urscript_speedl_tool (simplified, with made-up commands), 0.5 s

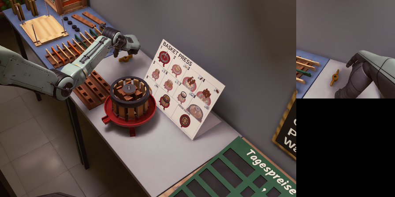R -111 999 1304, -23 91 35, 85 1 53, 61, tips 19 2 149, 20 111 150, 8 52 88, -13 49 79. Base. Camera 1103, 0 72 70, 100 0 0

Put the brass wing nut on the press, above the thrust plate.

speedl(in_tool([0.037, 0.040, 0.113, 0.00, 0.09, 0.01]), a=5)
rq_move(112)
set_thumb([0.000, -0.014, -0.001])
set_index([0.000, 0.014, -0.001])
set_middle([0.000, 0.000, 0.006])
set_ring([0.000, 0.000, 0.006])
set_base([0.000, 0.000, 0.000])
